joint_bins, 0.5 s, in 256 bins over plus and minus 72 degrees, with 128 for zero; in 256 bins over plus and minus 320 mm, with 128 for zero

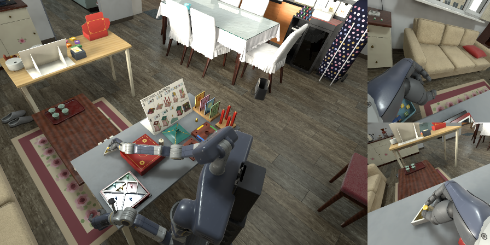R joints -1 55 -32 37 -18 -43 116, 797 -114 43, 64 40 -66, 53 -85 0, 3, tips 15 33 125, 16 58 126, 6 44 74, -10 40 66, -22 39 59. L joints 43 10 -33 113 -6 -61 77, 550 302 111, 72 -33 -61, -41 -91 1, 13, tips 15 -27 124, 15 -67 126, 7 -44 74, -10 -40 66, -21 -39 59. Torso joints 534. Base. Camera -6 542 1315, 25 -64 -73, -91 -42 5

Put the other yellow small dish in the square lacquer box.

130 126 129 136 132 124 121 0 128 130 128 128 126 128 128 128 126 128 128 126 128 129 127 128 128 128 128 128 128 128 33 128 128 128 128 128 128 128 128 128 128 128 128 128 128 128 128 128 128 128
